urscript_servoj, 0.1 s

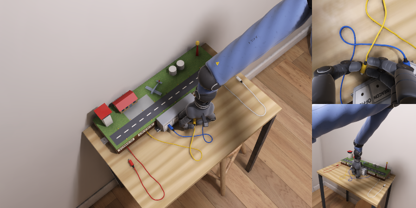R joints 6 117 -46 124 -36 0 106, 415 -692 9, 14 0 -99, 98 11 14, 13, tips 0 -18 158, 15 17 160, -15 17 159. Torso joints 633. Base. Camera 482 -32 1384, 6 -49 -87, -100 3 -8
servoj([0.1129, 2.0467, -0.8111, 2.1636, -0.6311, 0.0066, 1.8539])
rq_move(234)
set_thumb([0.000, -0.018, 0.158])
set_index([0.015, 0.017, 0.160])
set_middle([-0.015, 0.017, 0.159])
set_torso([0.633])
set_base([0.000, 0.000, 0.0000])

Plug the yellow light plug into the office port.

servoj([0.1125, 2.0458, -0.8085, 2.1642, -0.6336, 0.0053, 1.8598])
rq_move(235)
set_thumb([0.000, -0.017, 0.159])
set_index([0.015, 0.015, 0.160])
set_middle([-0.015, 0.015, 0.160])
set_base([0.000, 0.000, 0.0001])
